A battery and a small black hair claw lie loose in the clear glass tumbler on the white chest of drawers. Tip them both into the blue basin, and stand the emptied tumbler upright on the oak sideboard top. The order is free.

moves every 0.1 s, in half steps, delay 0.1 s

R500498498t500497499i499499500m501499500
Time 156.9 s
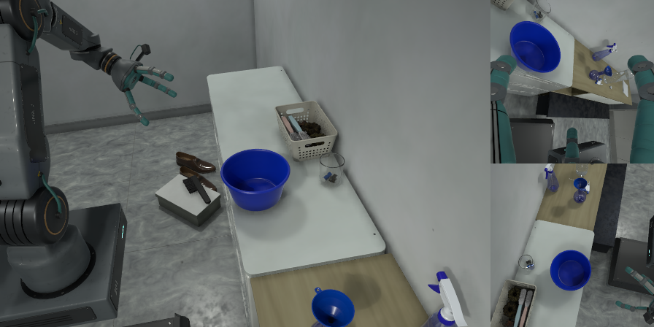C538 R439626483580551469486465407142t500418647i571541647m429541647e388552436

Rt500493497i496498501m504498501
Ri493496502m507496502
Rt500496498i493496502m507496502
Ri494497501m506497501
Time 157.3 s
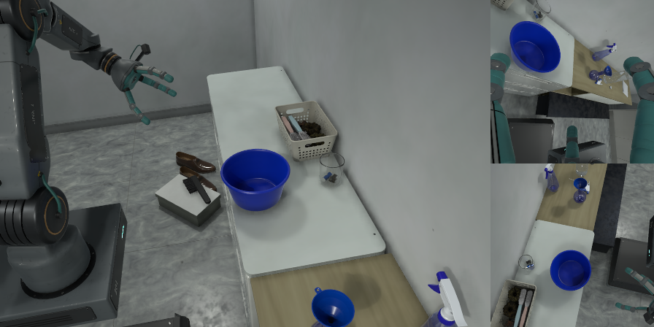C538 R439626483580551469486465407142t500412644i566538648m434538648e388552436

Ri495497500m505497500
Ri495497500m505497500
Ri495497500m505497500
Ri495497500m505497500
Ri495497499m505497499
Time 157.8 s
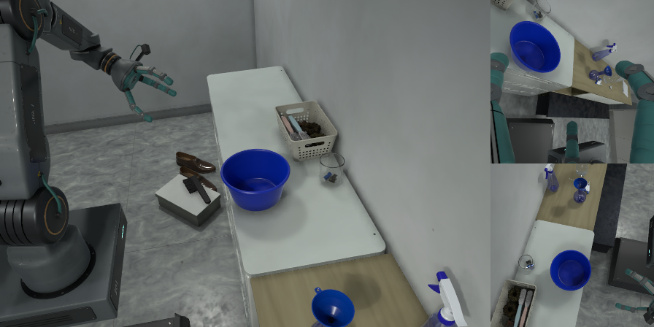C538 R439626483580551469486465407132t500411644i558533649m442533649e388552436

Ri495497499m505497499
Ri495497499m505497499
Ri495497499m505497499
Ri496498499m504498499
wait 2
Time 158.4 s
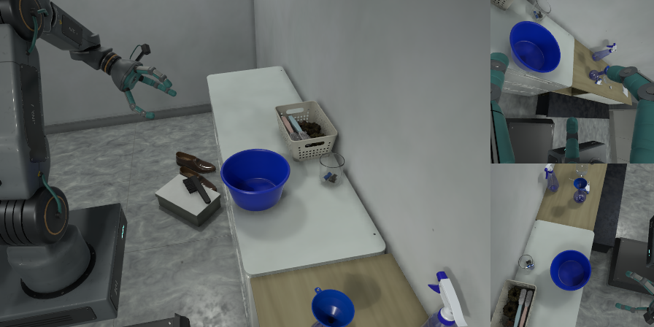C538 R439626483580551469486465407117t500411644i548528647m452528647e388552436

Rt500499500
R503498496
hold
Rt500499499
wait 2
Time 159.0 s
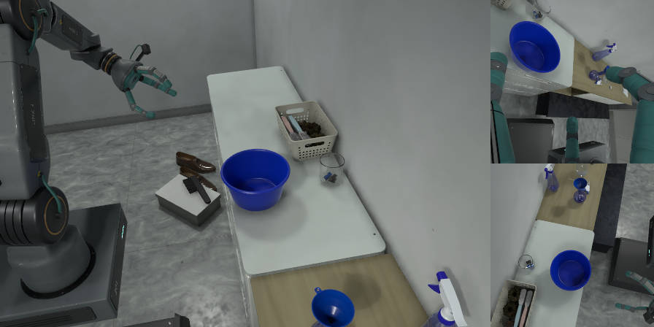C538 R439626483580551469486465407117t500410643i547527647m453527647e388552435

hold
R521500497500498502500
R545502495501498504500
R570506495501496508500
R588510494500494510500
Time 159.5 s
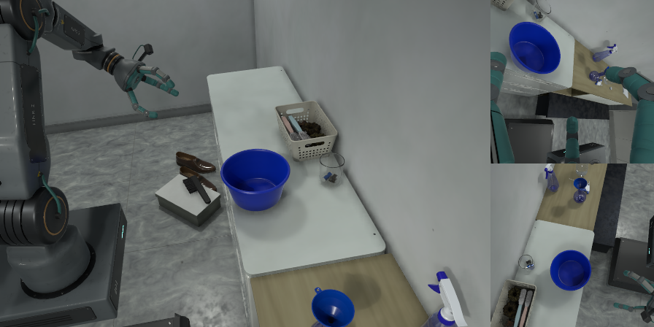C538 R442626483580551469487464407118t500409643i547527647m453527647e389552435

R606516495502492511500
R623522494502490512500
R635530493504490513500
R643538493506490515500
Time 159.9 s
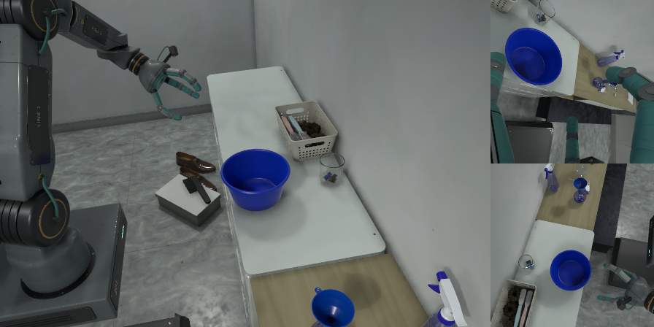C538 R460629482578557473493464407118t500409643i547528647m453527647e398552434

R643546493508490513500
R643550495510488514500
R639556494510488514500
R638560496512488512500
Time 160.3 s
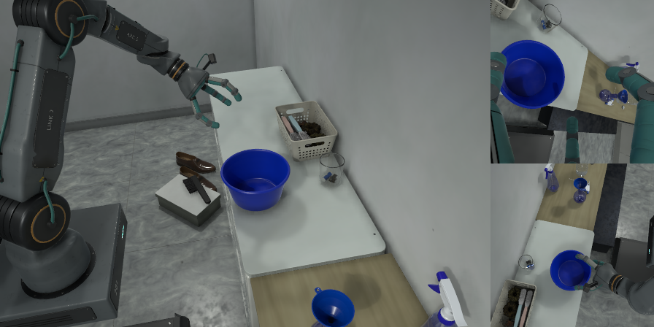C538 R486638482573565479502467406118t500409643i547528647m453527647e411555434

R634568495513488510500
R632574497515488510500
R628580498516488511500
R624584498517490509500
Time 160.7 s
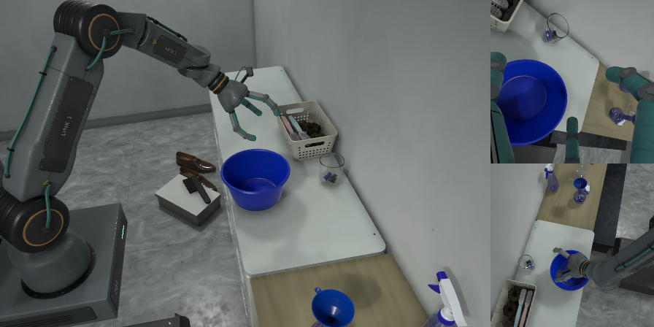C538 R510650482569571488510474404118t500409643i547528647m453527647e427563436

R618588499519490507500
R609590501519490505500
R595588503520490503500
R581584503518490503500
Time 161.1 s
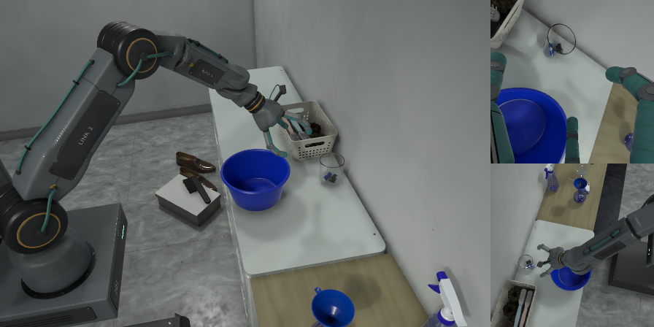C538 R532666482565576500517485403118t500409643i547528647m453528647e443575437

R566574505518490501500
R554564505516492501500
R540552504514494500500
R528542504510496500500
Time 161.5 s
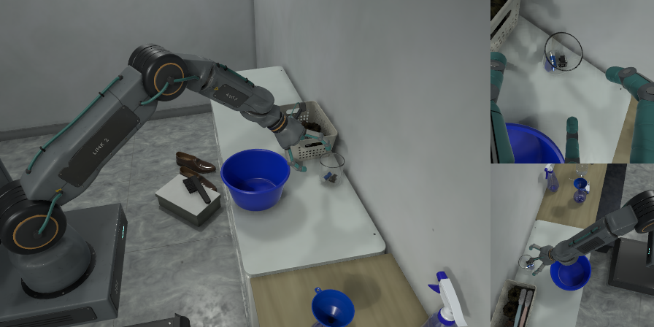C538 R545681483564576511522495403118t500409643i547528647m453528647e454587436

R516524501
R508508501504498499500
hold
R498498498
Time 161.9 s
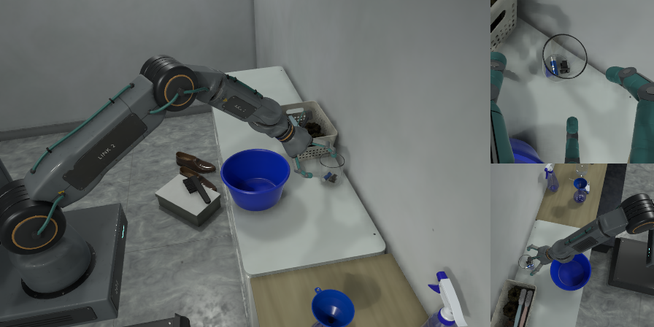C538 R549686484563576515524500403118t500409643i547528647m453528647e458592436

hold
hold
R506510501
R515524505
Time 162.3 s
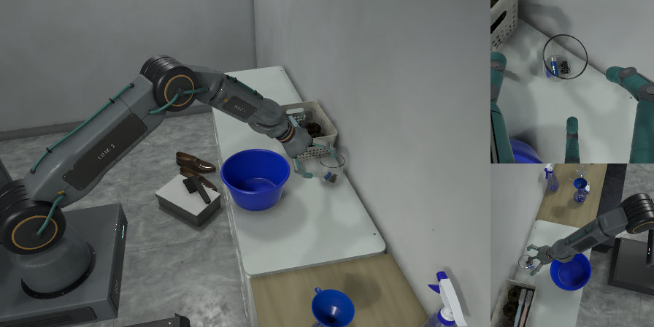C538 R549686484563576516524500403118t500409643i547528647m453527647e458592436

R529542507
R537548510
R541552509
R541548509500500498500
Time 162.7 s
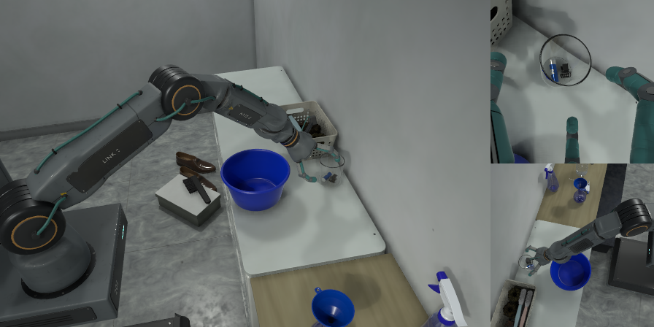C538 R553693486563576516524500403118t500409643i547528647m453528647e461600437

R537542508
R531534507
R526526504
R520518503
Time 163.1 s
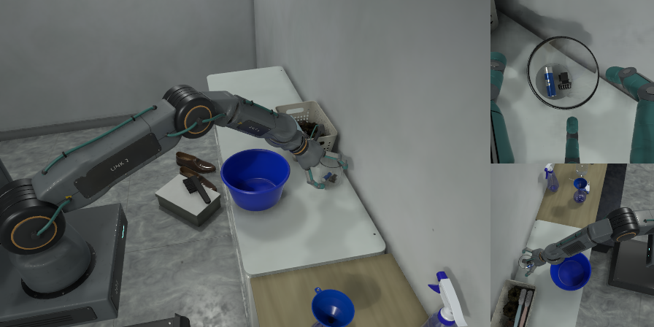C538 R560702487564576516524500403118t500409643i547528647m453527647e465613439

R512510502
hold
hold
hold
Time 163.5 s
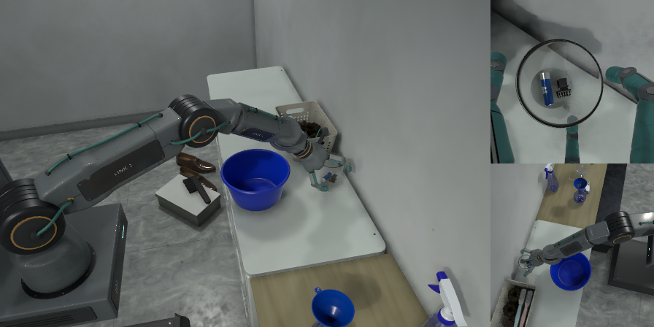C538 R563705488564575516524500403118t500409643i547528647m453527647e467618439

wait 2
R498496500
R496494499
hold
R498496498
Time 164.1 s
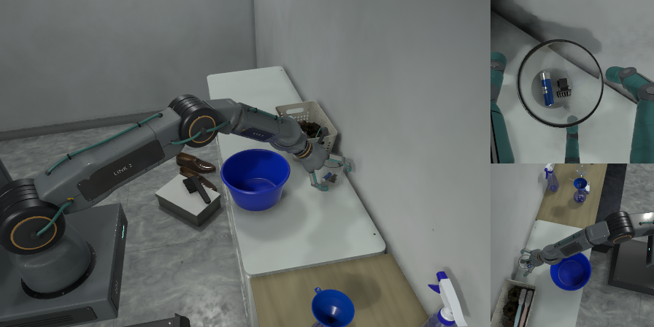C538 R563704488564575516524500403118t500409643i547528647m453527647e466618439

hold
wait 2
Rt500511504i486492500m514492500
Rt500519507i493496503m507496503
Rt500518506i485491498m515491498
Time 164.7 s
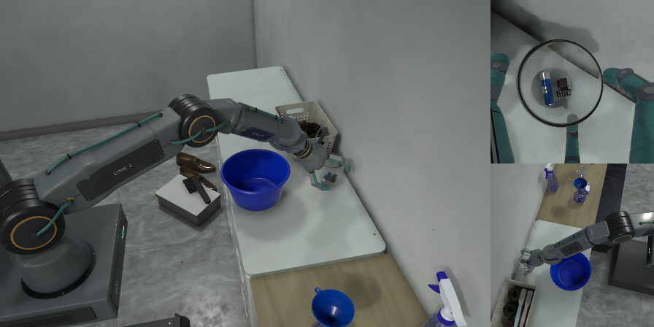C538 R563704488564575516524500403104t500416645i541524647m459524647e466618439

Rt500514504i485491497m515491497
Rt500511502i485491497m515491497
Rt500510500i486492496m513492496
Rt500510500i486491495m513492496
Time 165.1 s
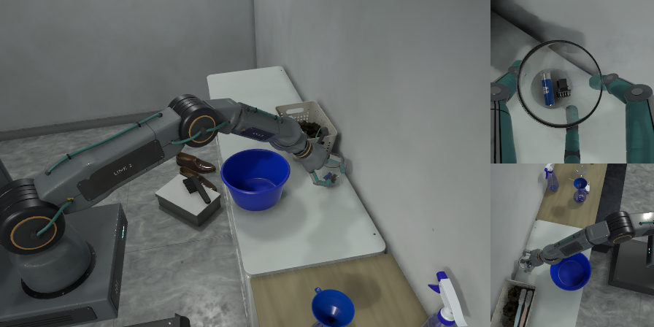C538 R563704488564575516524500403072t500432650i529517646m473516646e466618439

Rt500512500m514491494
Rt500517500
Rt500522500m511491495
Rt500527500i488490495m510491495
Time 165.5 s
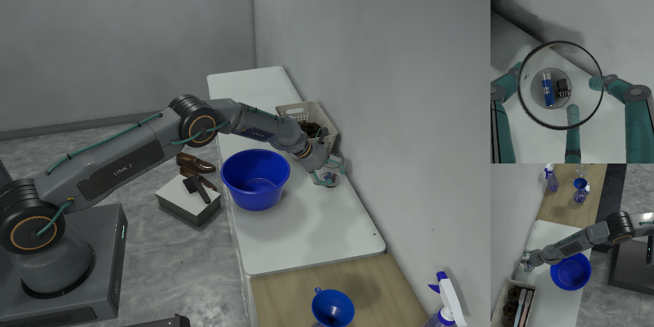C538 R563705488564575516524500403068t500435648i527518646m476516645e466618439

Rt500527500
hold
R498494498
R498478498
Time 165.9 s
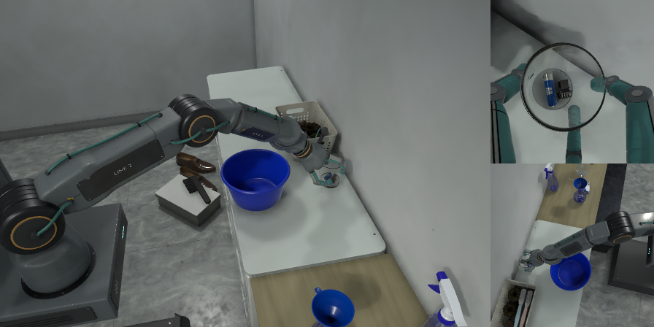C538 R563704488564575516524500403068t500439649i527520646m475518645e466618439

R498458498
R496432497
R490414496
R483398495
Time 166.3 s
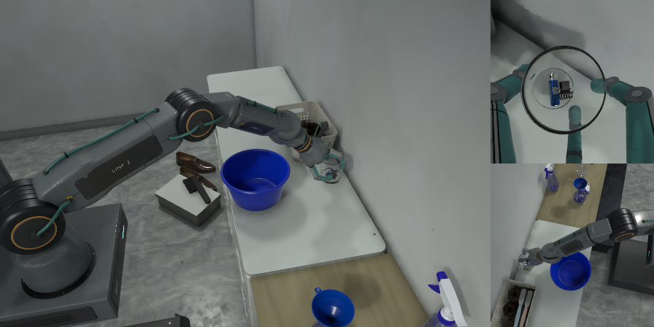C538 R562697488564575516524500403067t500440649i526521646m476519645e466614438

R475390494
R465392490
R457402489
R451420488
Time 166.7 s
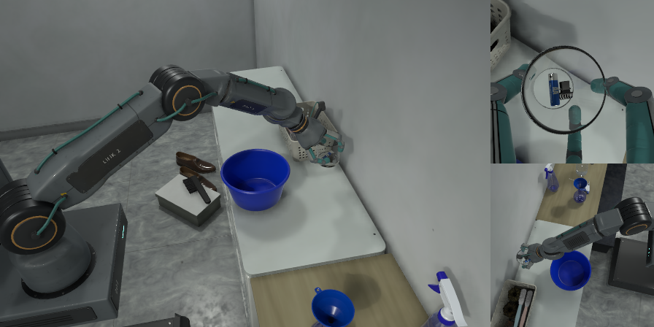C538 R558679487564575516525500403067t500440649i526521646m476519645e461598436

R451436488
R455454489
R463468490
R475482492
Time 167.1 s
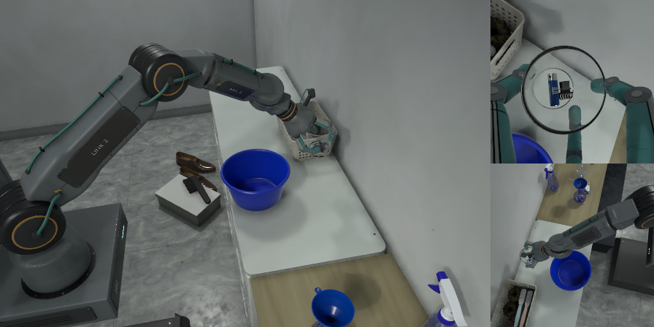C538 R550668485564575516524500403067t500440649i526521646m476519645e455585434

hold
hold
hold
hold
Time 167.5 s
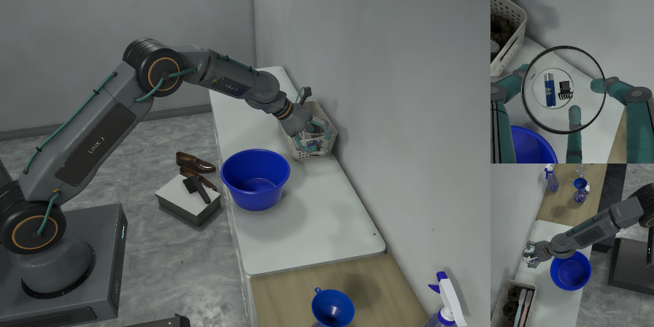C538 R548667485564575516524500403067t500440649i526521646m476519645e453582433

R490492496492496499500
R481488495482488497500
R467484493472482496500
R461482490464478494500
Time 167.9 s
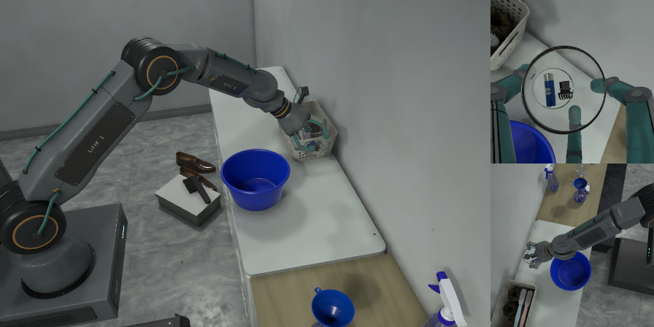C538 R546667484564576513529493404067t500440649i526521646m476519645e452581433

R451478490457472491500
R447478489451468490500
R441476490445466489500
R441478490441464488500
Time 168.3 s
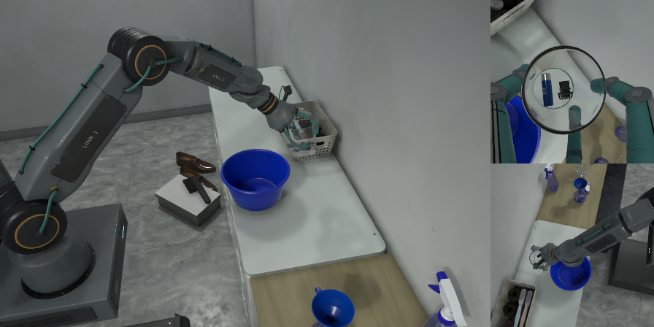C538 R537663483567574504544466417067t500440649i526521646m476519645e446576435

R440478492439464488500
R442480493437464488500
R444480495437464488500
R446484497437464488500
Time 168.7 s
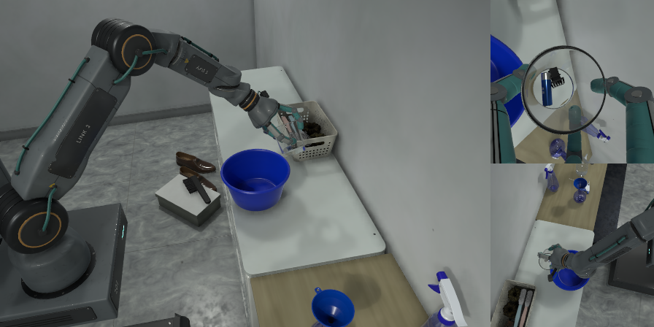C538 R527660481573568493556435448067t500440649i526521646m476519645e439572438

R450488498437466488500
R454490499437468486500
R458490499437468486500
R462494500437468486500
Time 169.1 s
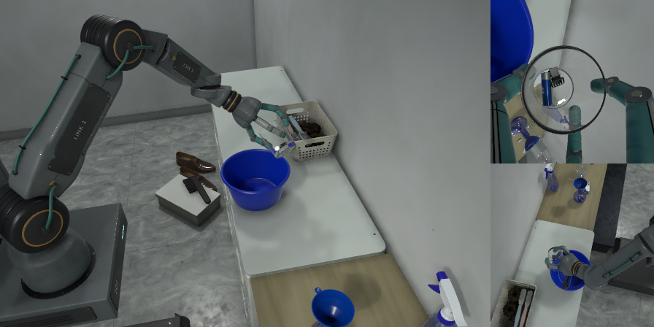C538 R518658481581557484556418491067t500440649i526521646m476519645e432571442

R465496500435470485500
R471500501436470484500
R477500502440474484500
R481502503446476485500
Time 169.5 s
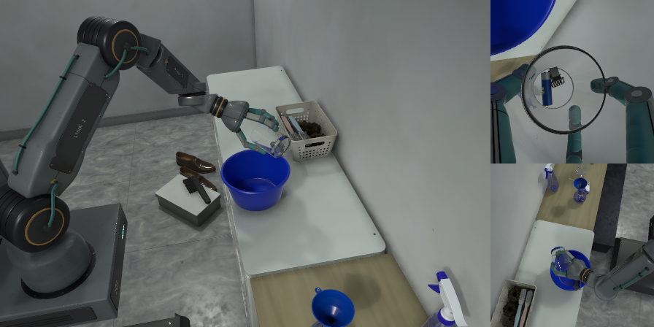C538 R513657481589542481546418535067t500440649i526521646m476519645e428573447

R488502502454480486500
R492504501460484487500
R494502501465486488500
R496504501467486491500
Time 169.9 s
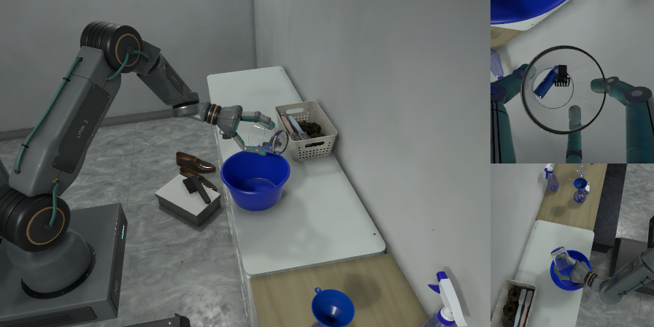C538 R511658482594529482534429562067t500440649i526521646m476519645e427577451

R496504499467486491500
R496504499467488489500
R496504499467488489500
R496504499467488489500
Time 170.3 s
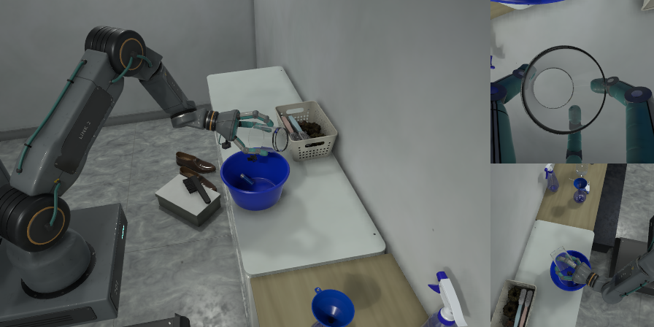C538 R510659482597520485524442578067t500440649i526521646m476519645e428580454

R496504497467486489500
R496504497468486487500
R496504497470488487500
R496504497470488487500
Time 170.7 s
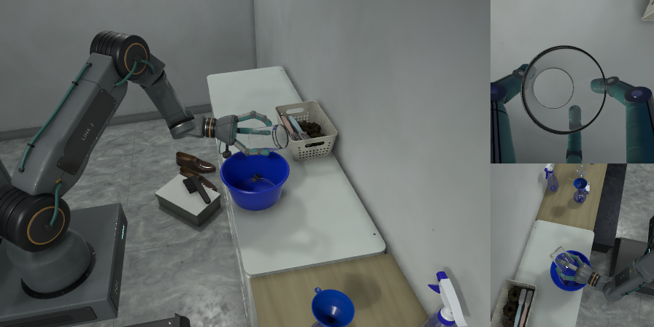C538 R510660483599510491513458590067t500440649i526521646m476519645e429584456

R496504497472490487500
R497504495476490488500
R499502496479492491500
R499502496481492491500
